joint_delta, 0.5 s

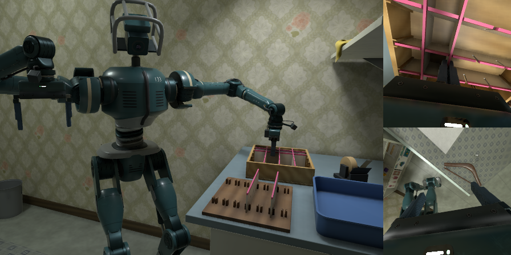R joints 159 86 -134 125 -72 107 -140, 307 -370 1049, 0 0 -100, 0 -100 0, 110. L joints 67 97 -84 96 -89 73 39, 318 566 843, 0 0 -100, 65 -76 0, 3. Torso joints 356. Base. Camera 1161 -403 1180, -84 51 -18, 52 86 2

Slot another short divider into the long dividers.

L499503499505497493503527 B500500500
